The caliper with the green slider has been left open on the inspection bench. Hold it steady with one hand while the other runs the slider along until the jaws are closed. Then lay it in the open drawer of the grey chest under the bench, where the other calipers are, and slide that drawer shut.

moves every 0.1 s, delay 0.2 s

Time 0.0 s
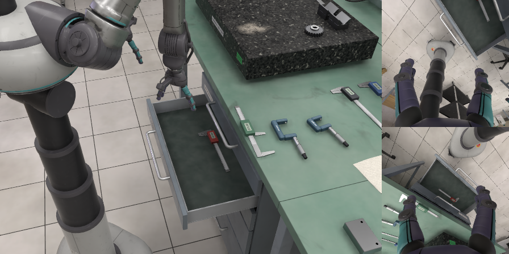C543 R488657441500600500413500549084t500450596i508549597m492549597e484559441 L451652487500600500587500451083t500550596i508451597m492451597e404591509

hold
R503498501500499500500t500504500i500496500m500496500 L502499500500499497500t500496500i500504500m500504500
R509496504500496500500t500507500i500493500m500493500 L505498501499497492500t500493500i500507500m500507500
R517492508500493500500t500510500i500490500m500490500 L510497502498494485500t500490500i500510500m500510500
R524488512500490500500t500511500i500490500m500490500 L515496504498491478500t500489500i500511500m500511500
R529487514500488500500t500509500i500489500m500489500 L517495505497490474500t500490500i500511500m500511500
R530486515500488500500t500507500i500489500m500489500 L518494505497490473500t500492500i500511500m500511500
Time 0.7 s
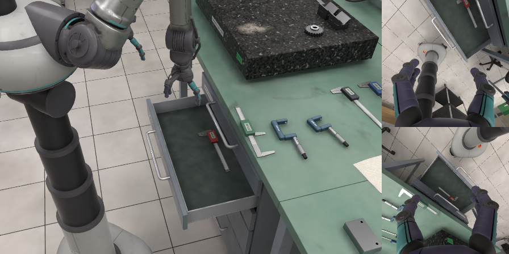C543 R494655444499600500409500542071t500458596i508541597m492541597e486557436 L455651487517599499589484457072t500542596i508459597m492459597e401591510

R531486516500488500500t500505500i500491500m500491500 L519495504497490472500i500511500m500511500
R531486515500488500500t500505500i500496500m500496500 L519495504497490472500t500495500i500511500m500511500e488523508
R530486515500487499500t500506500i500497500m500497500 L519495504497489472500t500495500i500511500m500511500
R530486515500487499500t500508500i500490499m500490499 L519495505497489472500t500493500i500510500m500510500
R530486515500488500500t500497500i500499500m500499500 L519495505497489472500t500492500i500505500m500505500
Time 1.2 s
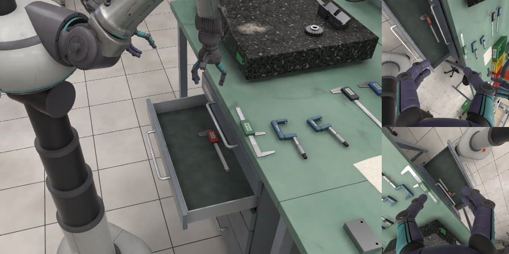C543 R511647452499600500402499520050t500468597i508529597m492529597e494560421 L466648490563577501575439476046t500532596i508475597m492475597e394596515

R531486515500488500500t500498500 L520496505497489472500t500492500i500504500m500504500
R531486515500487500500t500503499i500501500m500501500 L521495504497489472500t500495500
R530486516500487500500t500503500i500502500m500502500 L520495504498490472500t500495500
R529487515500488500500t500502500 L520495504498490473500t500497499i500502499m500502499
R528488514501489499500 L519496504498490474500t500489497i500508498m500508498
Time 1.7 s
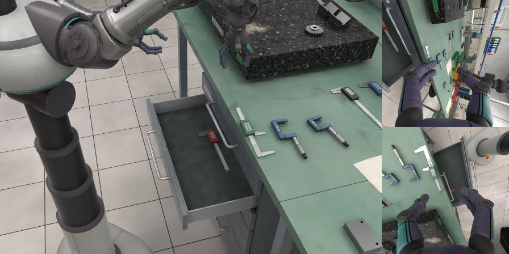C543 R528640460499600500400499496044t500471596i508526597m492526597e500567421 L477645492592536513537407494028t500522597i508483597m492483597e389620514

R523490511501491499500 L514497503498492479500t500497500i500500499m500500499
R516492507500494500500 L509498502499495486500i500499500m500499500
R508495505500497500500 L505498501500497492500
R503498502 Li500498501m500498501
hold
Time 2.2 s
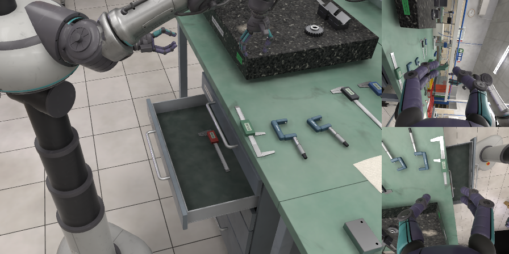C543 R540634466499600500402499480044t500472597i508527597m492527597e503575427 L485643494597502526501400500021t500517596i508485596m492485596e391640500

hold
hold
R500501500 L500502500
R500505500e500505500 L500505500e500507499
R499511500e500511500 L500510500e500512500
R499515500e500516500 L500515499e500517501
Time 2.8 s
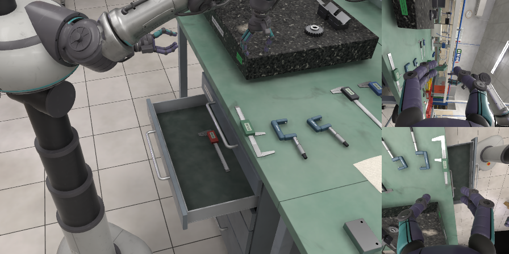C543 R540635466500600500402500479044t500472597i508527597m492527597e503575428 L486644494596500527500400500023t500517596i508483597m492483597e391642499

R500519500e500520500 L499520500e500520500
R500524500e501522500 L499524500e499522499
R500525500e501522501 L500525500e500522498
R500522500e500520500 L500522499e500521498
R500520500e500519500 L500520499e500520499
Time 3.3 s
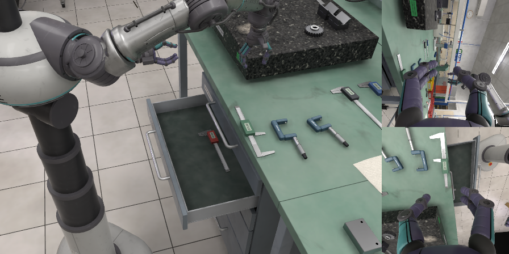C543 R540646466500600500402500479044t500472597i508527597m492527597e503584428 L485655494596500527500400500023t500517596i508483597m492483597e391651499

R499518499e500519500 L500518500e500519500
R500519499e500519500 L500519500e500520501
R500519500e500520500 L499518500e500520501
R500519500e500520500 L500519500e500520500
R500519500e500520500 L500519500e500520500
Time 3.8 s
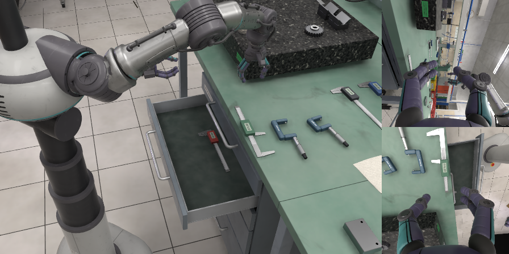C543 R540657466500600500402500479044t500472597i508527597m492527597e503595428 L486666494596500527500400500023t500517596i508483597m492483597e391662498

R500520500e500520500 L500520500e500520500
R499519500e500520500 L500519500e500520501
R499521500e500521500 L500521500e500521500
R500521500e500521500 L499521500e500521500
R500520500e500520500 L499520500e500520500
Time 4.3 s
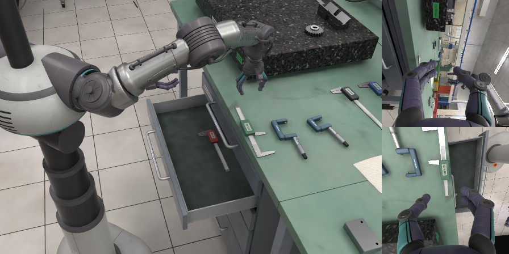C543 R540668466500600500402500479044t500472597i508527597m492527597e503607428 L486677494596500527500400500023t500517596i508483597m492483597e391673498

R500518500e500519500 L500519500e500519500
R500517500e500519500 L500518500e501519500
R500519500e500519500 L500519499e500520500
R499519500e500519500 L500519500e500520500
R499519500e500519499 L500518500e500519501
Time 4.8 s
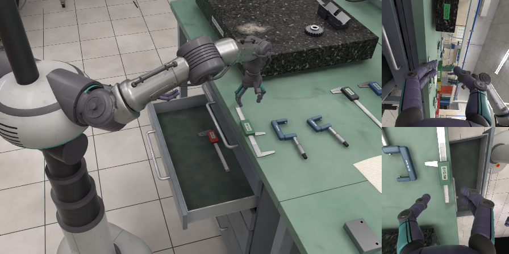C543 R540679466500600500402500479044t500472597i508527597m492527597e503618428 L486688494596500527500400500023t500517596i508483597m492483597e391684498

R500516499e500519499 L499516500e500518502
R500512499e499516499 L499512500e501515503
R500506500e499509500 L500507500e501509502
L500502500
hold
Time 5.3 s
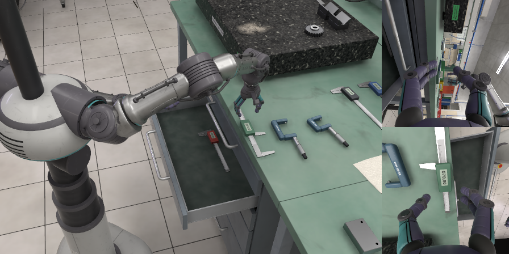C543 R540687466500600500402500479044t500472597i508527597m492527597e503628428 L485696494596500527500400500023t500517596i508483597m492483597e391694499

hold
hold
R500506500
R500513500
R500518500500499500500
R500521500
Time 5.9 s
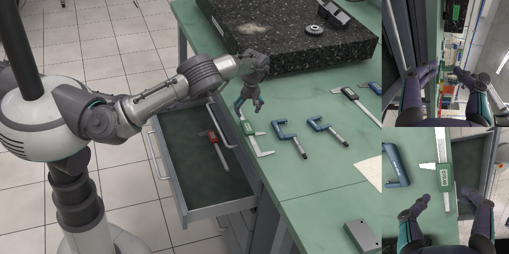C543 R540688466500600500402500479044t500472597i508527597m492527597e503629428 L485696494596500527500400500023t500517596i508483597m492483597e391695499

R500521500
R501519500
R501514499
R500509499
R499504500
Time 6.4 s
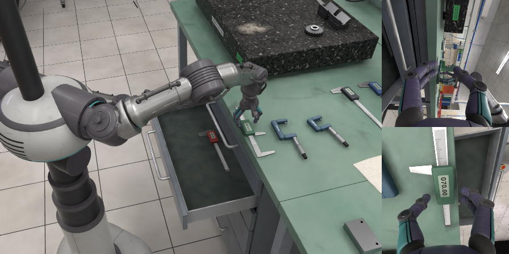C543 R540699466500600500402500478044t500472597i508527597m492527597e504634430 L485696494596500527500400500023t500517596i508483597m492483597e391695499

hold
R500500500
hold
Rt500501500i500498500m500498500
Rt500504500i500495500m500495500
hold
Rt500505500i500495500m500495500
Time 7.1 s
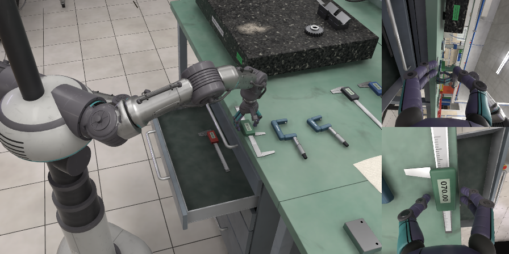C543 R541701466500600500402500478044t500472597i508527597m492527597e505635431 L485696494596500527500400500023t500517596i508483597m492483597e391695499

Rt500505500i500495500m500495500
Rt500506500i500495500m500495500
Rt500506500i500494500m500499500
Rt500506500i500500499
Rt500508498i500494499m500494499
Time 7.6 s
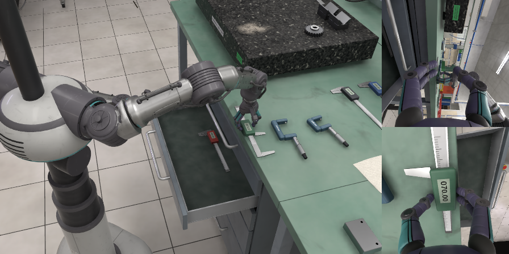C543 R540701466500600500402500478031t500479597i508520597m492521597e505635431 L485696494596500527500400500023t500517596i508483597m492483597e391695499

Rt500520492i500484495m500484495
Rt500529483i500474489m500475490
Rt500530480i500472487m500473488
R499498500t500531480i500472487m500473488
R497491499
